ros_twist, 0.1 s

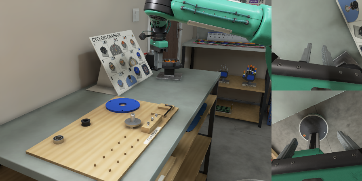R 347 -138 377, 0 1 -100, 0 -100 -1, 110. L 613 151 128, 0 0 -100, 83 -56 0, 28. Base. Camera -23 1126 403, 59 -74 -33, -78 -62 0

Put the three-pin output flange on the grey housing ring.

right_twist: {linear: {x: 0.000, y: 0.000, z: 0.000}, angular: {x: 0.00, y: 0.00, z: 0.00}}
right_gripper: {position: 0.110}
left_twist: {linear: {x: -0.086, y: 0.212, z: -0.013}, angular: {x: -0.02, y: -0.02, z: 0.04}}
left_gripper: {position: 0.028}
cmd_vel: {linear: {x: 0.000, y: 0.000}, angular: {z: 0.00}}
